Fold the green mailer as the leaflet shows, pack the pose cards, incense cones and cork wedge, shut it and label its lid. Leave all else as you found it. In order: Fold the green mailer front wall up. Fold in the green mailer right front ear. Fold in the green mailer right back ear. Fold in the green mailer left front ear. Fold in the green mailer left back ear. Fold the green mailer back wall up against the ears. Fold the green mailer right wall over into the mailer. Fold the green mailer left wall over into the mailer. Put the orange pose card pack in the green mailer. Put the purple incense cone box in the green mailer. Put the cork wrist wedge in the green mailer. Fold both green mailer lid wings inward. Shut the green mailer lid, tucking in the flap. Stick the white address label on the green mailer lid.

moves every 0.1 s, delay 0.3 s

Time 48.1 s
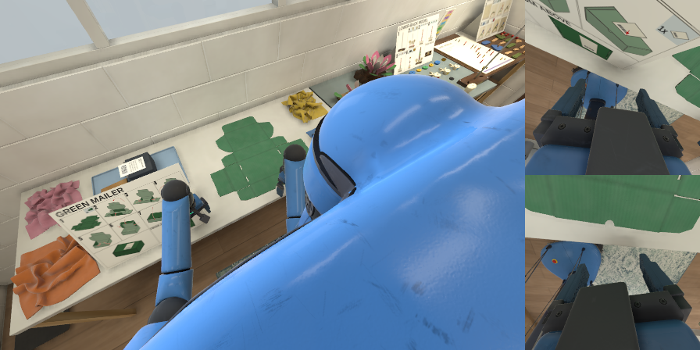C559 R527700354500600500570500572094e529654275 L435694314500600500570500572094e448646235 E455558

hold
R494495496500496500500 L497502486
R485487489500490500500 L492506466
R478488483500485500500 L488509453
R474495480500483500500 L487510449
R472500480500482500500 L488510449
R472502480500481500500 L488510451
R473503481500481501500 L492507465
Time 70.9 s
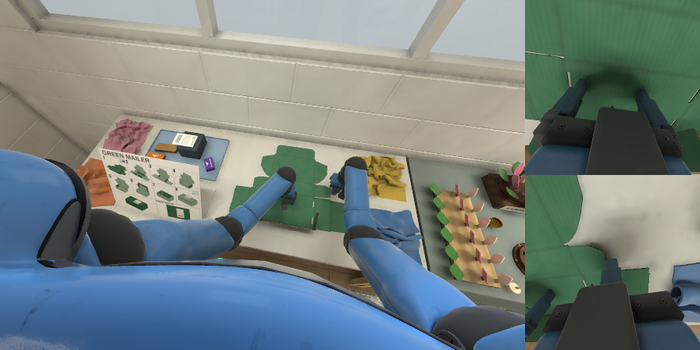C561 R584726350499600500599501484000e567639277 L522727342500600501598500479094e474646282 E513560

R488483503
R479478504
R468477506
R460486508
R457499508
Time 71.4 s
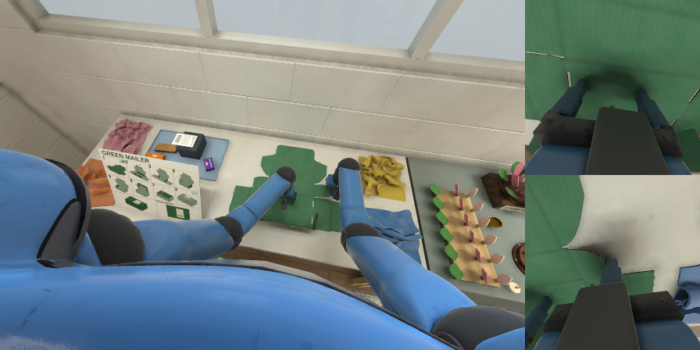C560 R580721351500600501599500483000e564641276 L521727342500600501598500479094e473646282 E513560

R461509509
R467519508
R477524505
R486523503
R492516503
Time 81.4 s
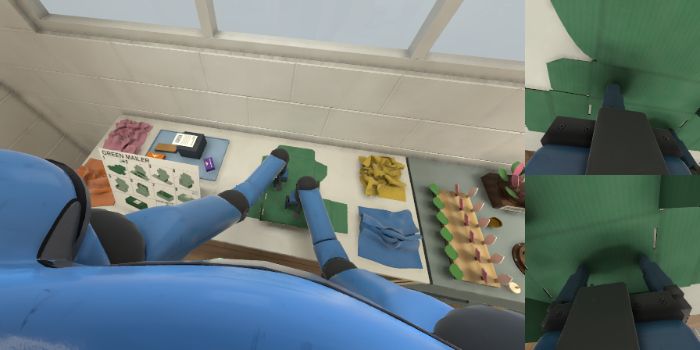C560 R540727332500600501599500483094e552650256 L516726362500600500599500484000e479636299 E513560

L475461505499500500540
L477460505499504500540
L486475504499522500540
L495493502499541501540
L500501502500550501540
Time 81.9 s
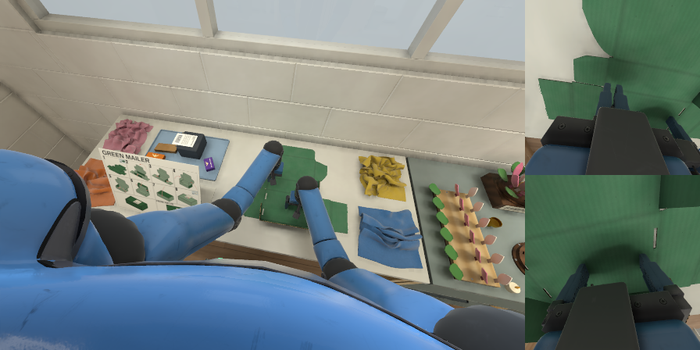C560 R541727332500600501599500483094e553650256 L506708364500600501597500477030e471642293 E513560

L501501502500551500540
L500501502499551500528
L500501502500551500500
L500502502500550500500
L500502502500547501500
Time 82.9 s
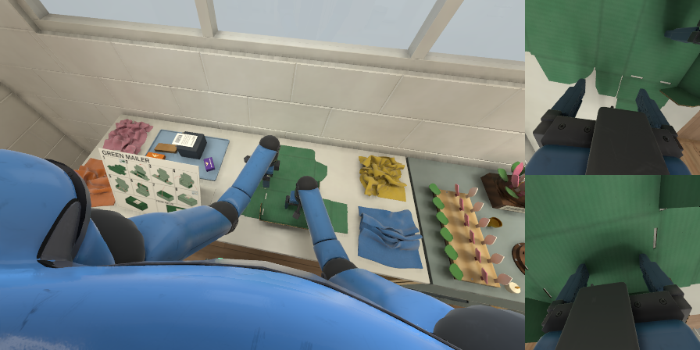C560 R540727332500600501599500483094e552650256 L505707364500600501483501401094e470643292 E513560

L499501502500498500460
L496504503500491500460
L492507504500483500460
L488509505500476500460
L486509505500472500460
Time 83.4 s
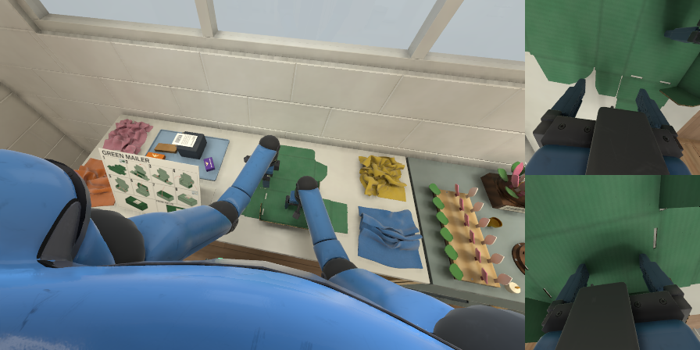C560 R540727332500600501599500483094e552650256 L505708364500600500489500401088e470643293 E513560

L485510505500472500460
L485510505500472500460
L486510505499471500460
L486510505499471500468
L486510506500471500500
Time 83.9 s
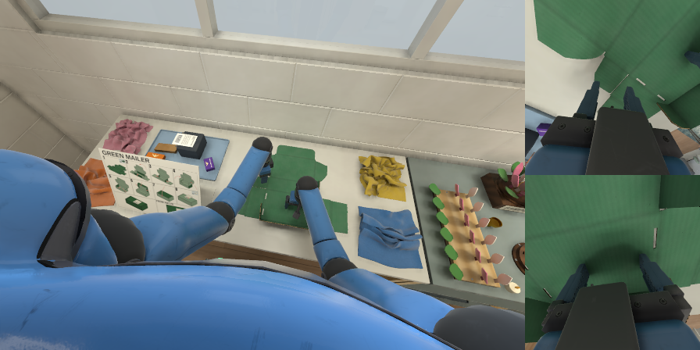C560 R540727332500600501599500483094e552650256 L497712365500600501539501408032e467643292 E513560

L486511505500471500500
L486511504500472500500
L487512504500473500500
L489513504500476500500
L492513505500480500500
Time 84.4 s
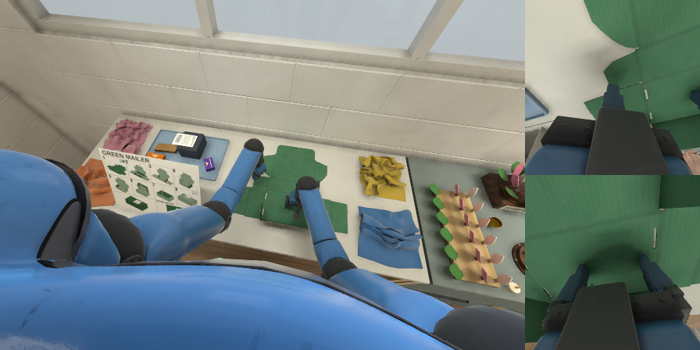C560 R540727332500600501599500483094e552650256 L489717367500600500582500443000e464643293 E513560

L494516503499481500500
L495518503500483500500
L497512502500490500500
hold
L501501502
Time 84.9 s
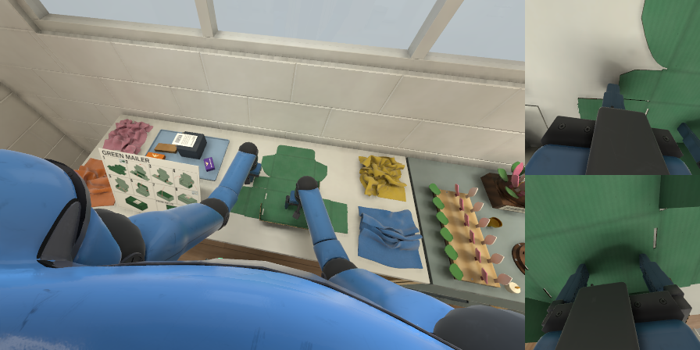C560 R540727332500600501599500483094e552650256 L484725368500600500598500480000e463642295 E513560

hold
L501502502
L502506501
L503509501
L505506501
L507505500
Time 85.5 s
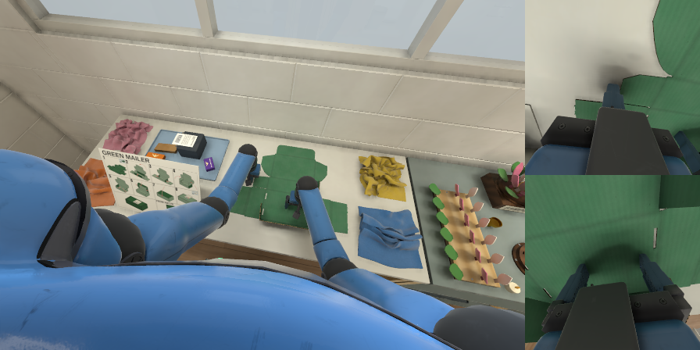C560 R540727332500600501599500483094e552650256 L485727368500600500598500483000e463642296 E513560

L509505500
L511505499
L511503499
L511500499499500496500
L511495499499500494500
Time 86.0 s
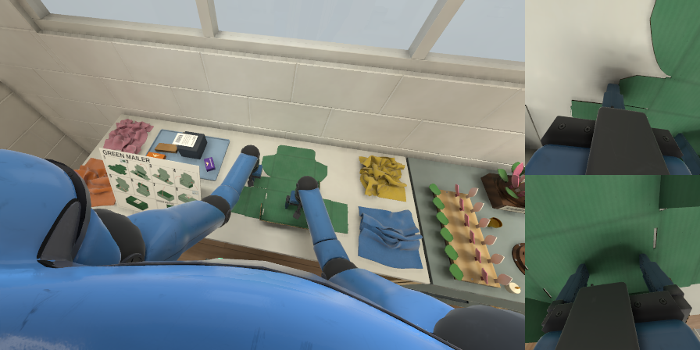C560 R541727333500600501598500483094e553650256 L487727368498600500599502483000e465642297 E513560

L510490498499500494500
R501501502500500500500 L500502501500500501500
hold
hold
hold
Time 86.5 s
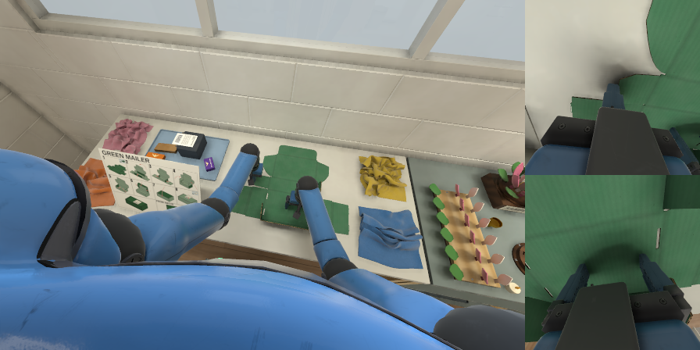C561 R541726332500600500598500482094e553650255 L488726367501600500599499483000e465642295 E513560

R500501499 L499500499
hold
hold
hold
hold
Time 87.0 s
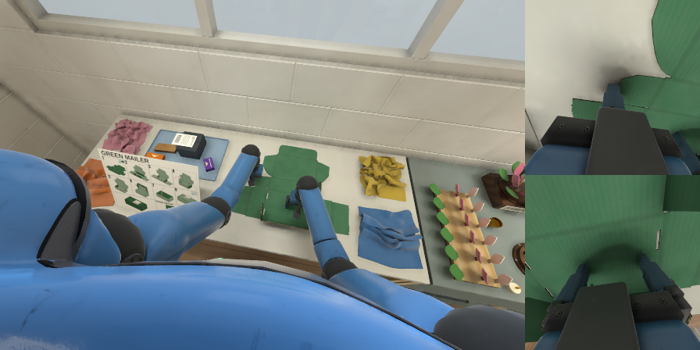C561 R541726332500600500598500483094e553650255 L487726367500600500599500483000e464642295 E513560

hold
R500504500 L499501501500501500500
R500506500 L498501501500502500500
R500509500 L499502501
R500511500 L500503501
L500503501
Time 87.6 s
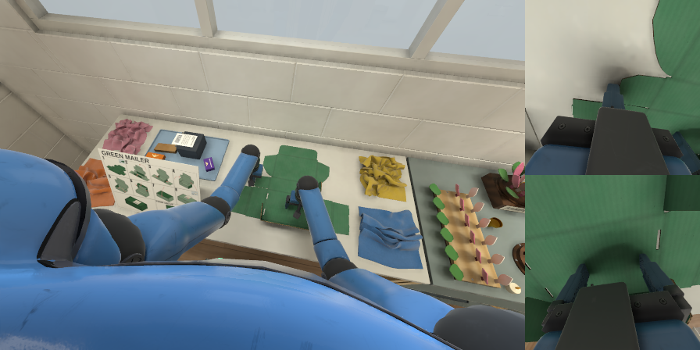C561 R541727332500600500598500483094e552650255 L487727368500600500598500482000e464642296 E513560

hold
hold
hold
hold
hold
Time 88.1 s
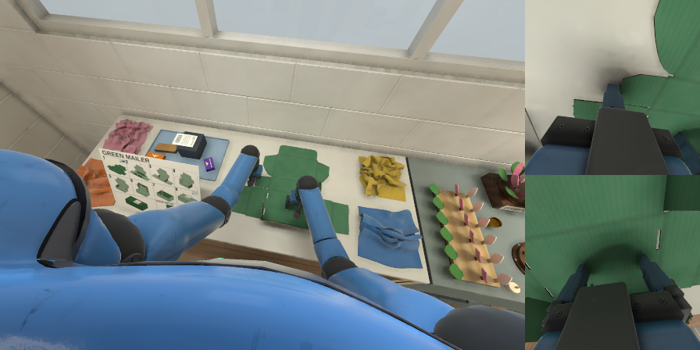C560 R541727333500600500598500483094e553650256 L487727368500600501598500481000e464642296 E513560

L500501502
L500500502
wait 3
L501503501
L503503500
L507502500
L509502500
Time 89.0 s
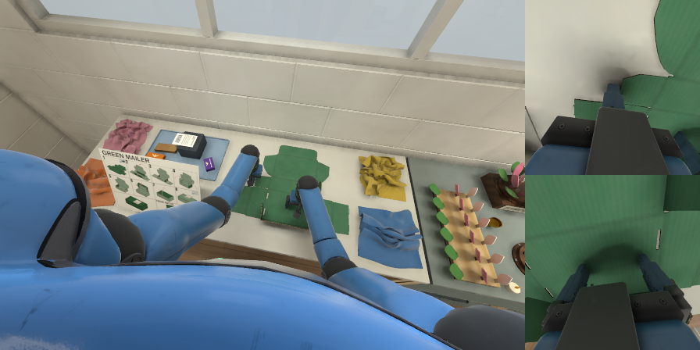C560 R541727333500600500598500483094e553650256 L487727368500600500598500481000e464642296 E513560

L507500500499500499500
L507498501499501497500
R499511500 L507494500499501496500
L507490500498500495500
L509486499498500494500
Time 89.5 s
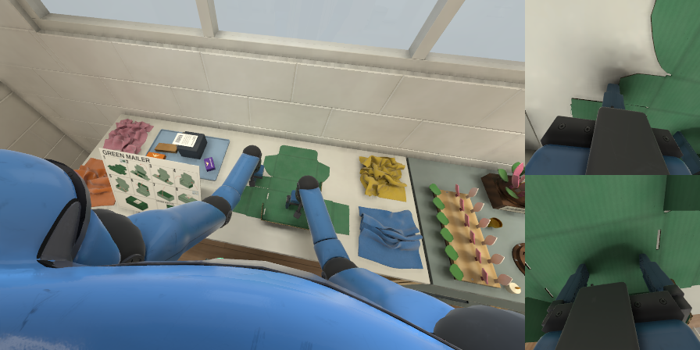C560 R542727332500600500598500482094e553650256 L489727367500600500598500481000e465642296 E513560

L511483499499500494500
L514483498
L516486498
L512494499
L507501500
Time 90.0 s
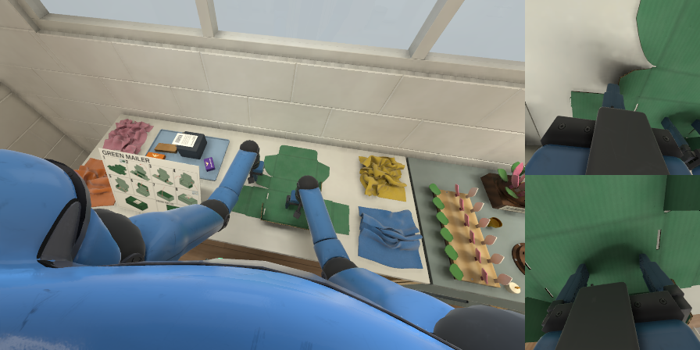C560 R541727333500600500598500483094e553650256 L491718367507600499598493481000e464643293 E513560

hold
hold
hold
L490508504500500501500
L479514507500500503500
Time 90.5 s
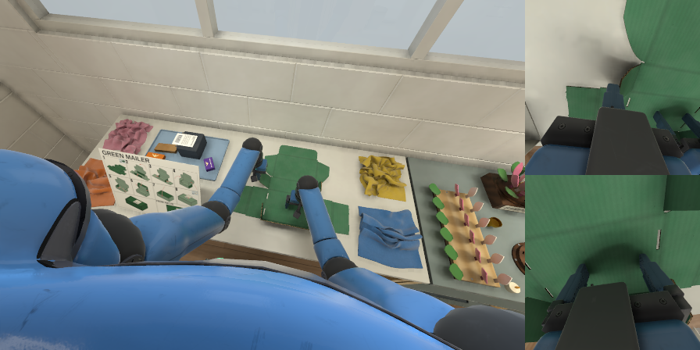C560 R541727333500600500598500483094e553650256 L494715366508600499598492481000e464643293 E513560

L483524506501500505500
L494531504501500506500
L504521501
L510505500
L511492499500500501500
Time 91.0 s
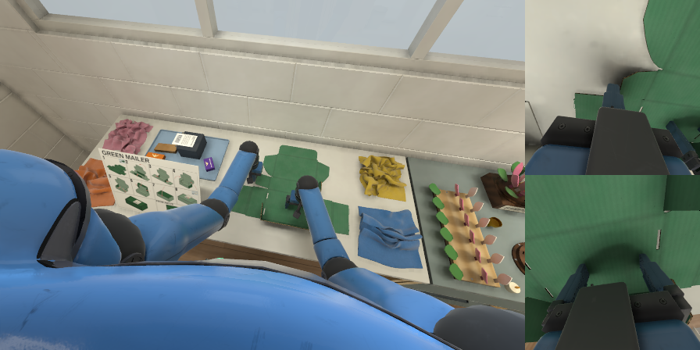C560 R541727333500600500598500483094e553650256 L488726368501600499598499481000e464642296 E513560

L513483498
L522478496
L531478494
L538486493
L540496493
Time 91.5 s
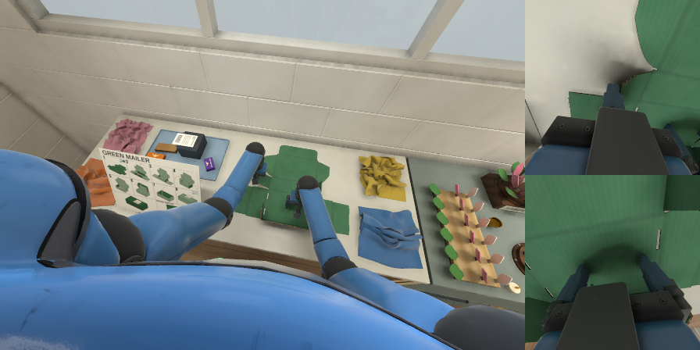C560 R541727333500600500598500483094e553650256 L496717366500600500598500481000e467642295 E513560

L538509494
L534520495
L524524497
L515523499
L509516500
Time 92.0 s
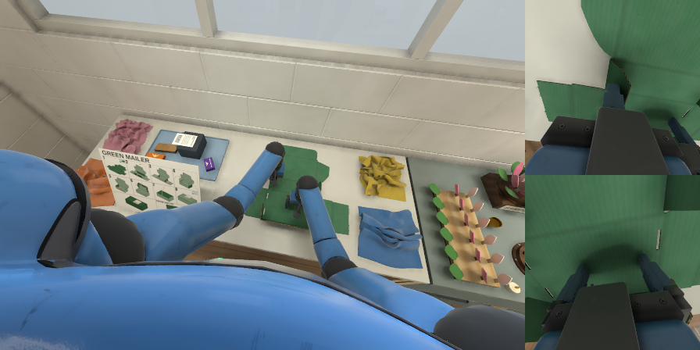C560 R541727333500600500598500483094e552650256 L514719363499600500598501481000e476639297 E513560

L503505501500500499530
L492488503
L480471505500500500540
L475460506500500500540
L477459505499504500540
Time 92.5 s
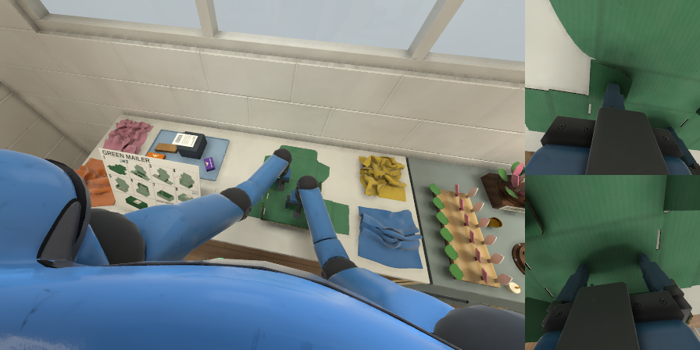C560 R541727333500600500598500483094e553650256 L517723362500600500598500481000e478637298 E513560

L486475504499522500540
L495492503499541500540
L499500502500549501540
L500501502500551501526
L500501501500551500500
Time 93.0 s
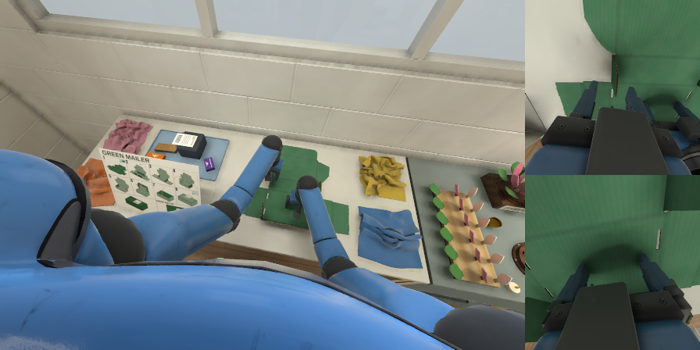C560 R541727333500600500598500483094e553650256 L508707363500600500587500450067e471642293 E513560

L500501502500550500500
L500501502500551500500
L500501502500547500500
L500501502500529501500
hold
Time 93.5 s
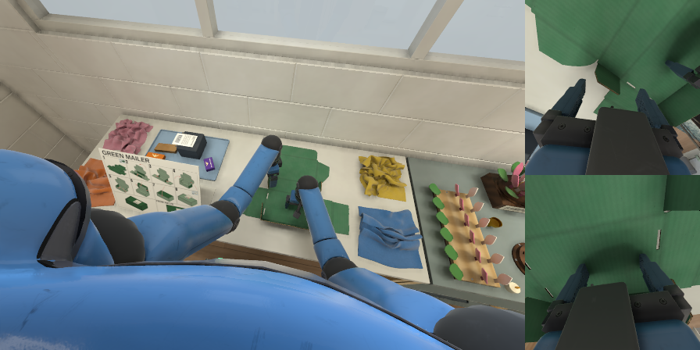C560 R541727333500600500598500483094e553650256 L508707363500600501497501400093e471642293 E513560

L501501502499501500500
hold
hold
L498520502
L497535501
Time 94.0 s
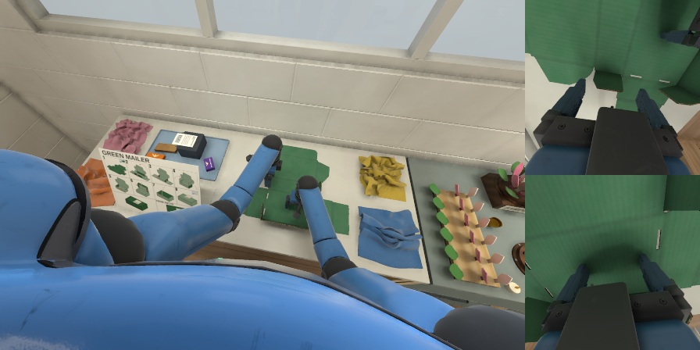C560 R541727333500600500598500483094e552650256 L508707364500600500481500402093e471642293 E513560

L496522494
L496499487
L496488483499500500500
L496486479496500501500
L496487476492500502500
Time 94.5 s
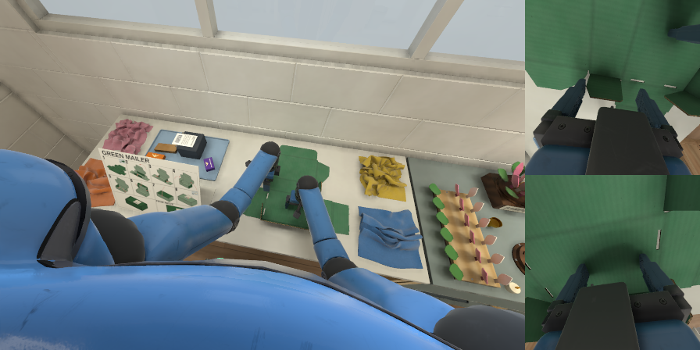C561 R541727332500600500598500483094e552650256 L506714361500600501481501402094e470643290 E513560

L495491472489500503500
L494495470488500503500
L494499470487500503500
L494504471487500503500
L494508473488501502500
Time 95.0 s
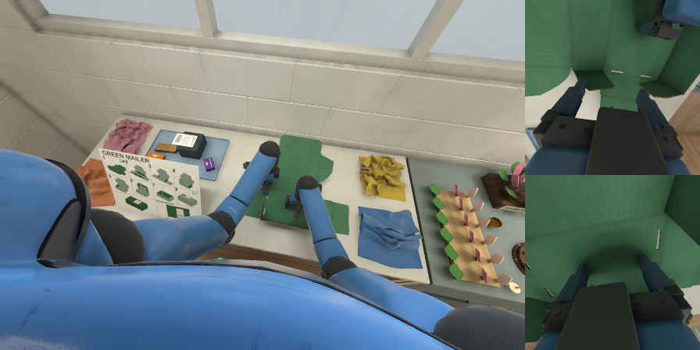C560 R541727333500600500598500483094e552650256 L504705349498600491481491402094e468646284 E513560

L495512475491501502500
L495516478494500502478
L496518487500500500500
L498518497506500498461
L500515504505500499500
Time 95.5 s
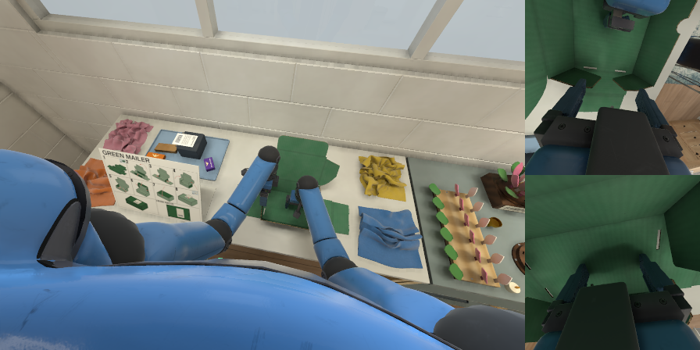C560 R541727333500600501598500483094e553650257 L502705336496598481481480404092e465649279 E513560

L502509509503500499500
L502509509506500499500
L503509509509500498500
L502511506506500498500
R500508499500500500474 L501512504
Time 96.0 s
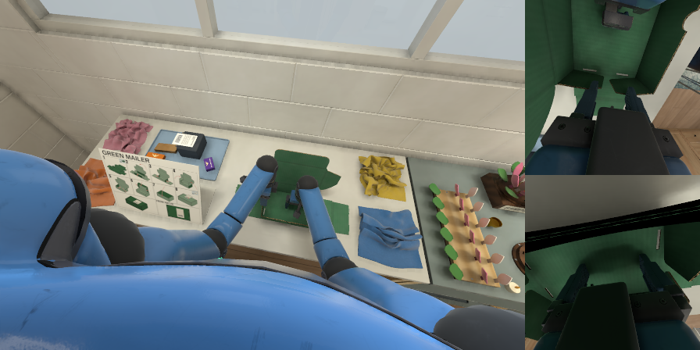C560 R541727333500600501598500483094e553650257 L502709338499600496481496402051e463651273 E513560

R500490499
R501469499499501501460
R506455502500502501460
R513455500499501500460
R524464496499500500460
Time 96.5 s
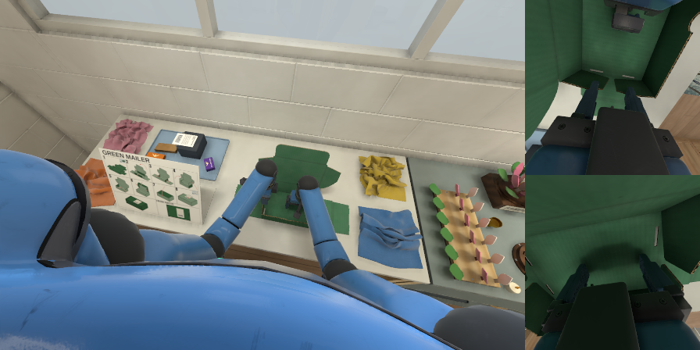C560 R541717332500600501598501482092e553650254 L503709338500600501481501402050e461651270 E513560

R535474493499500500460
R543486490499500500460
R547495489499500499460
R548499489
R548501488500500500481
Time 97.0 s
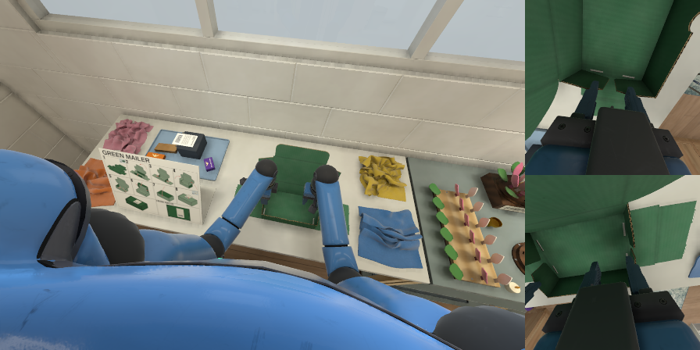C560 R556702328499600501598501481033e557652249 L503709338500600501481501402050e461651271 E513560

R547505489
R547510490
R545518491
R542524493
R541527494
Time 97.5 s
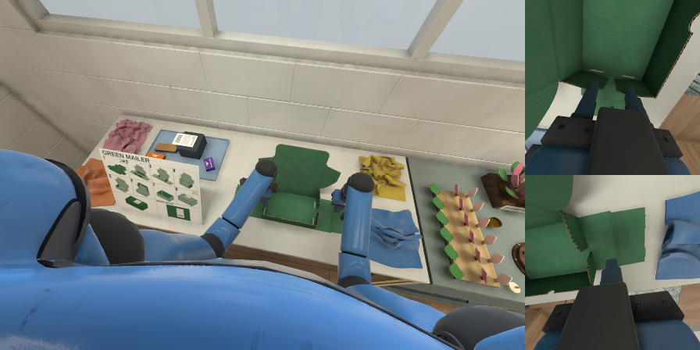C560 R582704321499600501598501481000e561652245 L503709339500600501481501402050e461651271 E513560

R538527495
R524522498
R509516501
R502508502
R500503502
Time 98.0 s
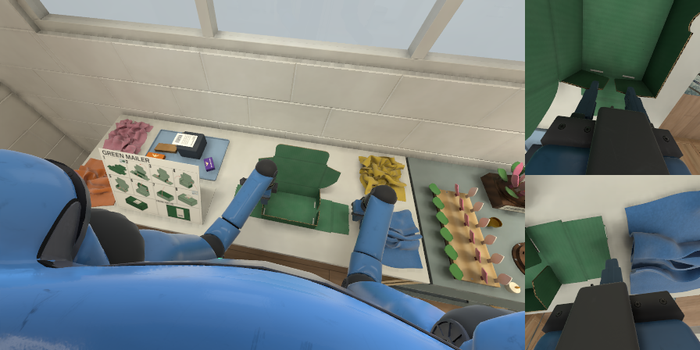C560 R601717317499600501598501481000e565651247 L503709338500600501481501402050e461651271 E513560

hold
hold
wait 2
R500501504
hold
R500502504
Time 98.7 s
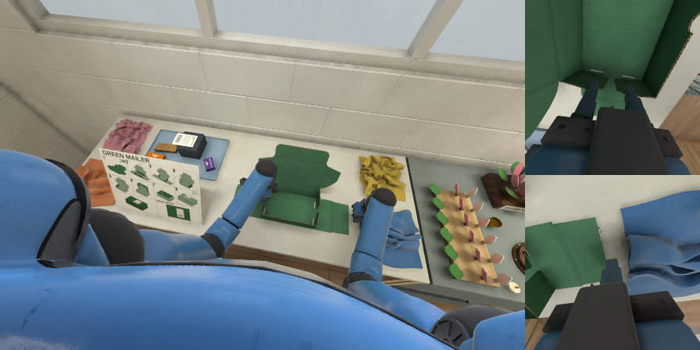C560 R602719317500600501598501481000e565651247 L503709339500600501481501402050e461651271 E513560

hold
hold
hold
L499512502498500501485
hold
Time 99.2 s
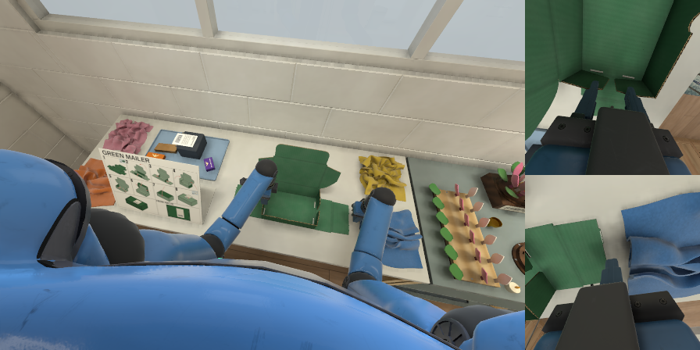C560 R601719318500600501598501481000e565651248 L503709339500600501481501402050e461651271 E513560

hold
hold
hold
hold
hold
L499506499
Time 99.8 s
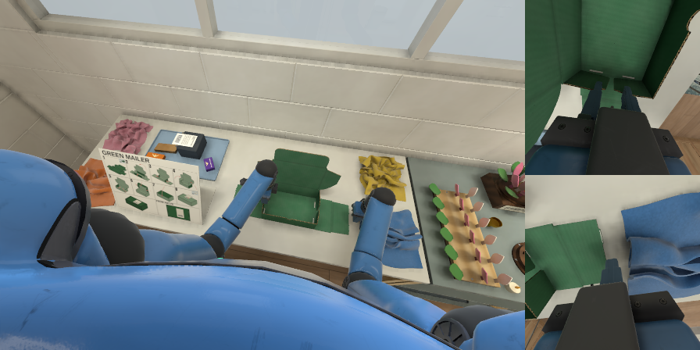C561 R601719317500600501598501481000e565651247 L503710338500600500481500402033e461651270 E513560

hold
L499507498
hold
L499506498
hold
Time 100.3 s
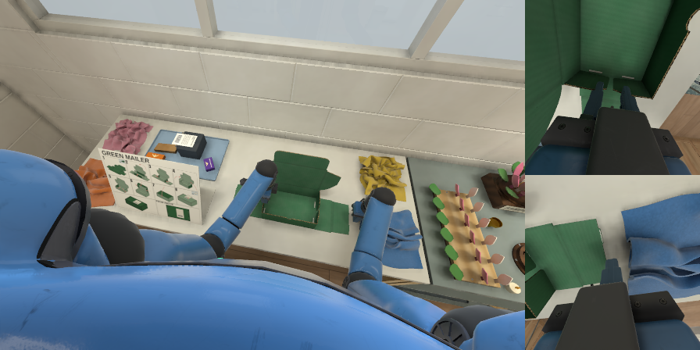C561 R601719317500600501598501481000e565651247 L503710338500600500481500402033e461651270 E513560

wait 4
L499506497
hold
L499506496
hold
hold
R501514501
R502527501
R501522501
R498511501
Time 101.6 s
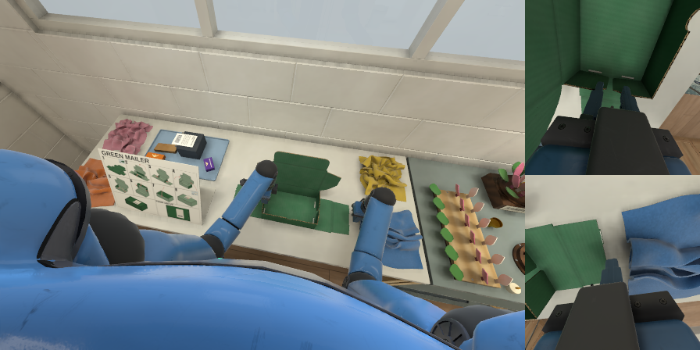C561 R602721317499600501598501481000e565651247 L503710337500600500481500402033e461651269 E513560

R496505501
R494504501500500500500
R490504502 L499506497
R488504502
R490502501
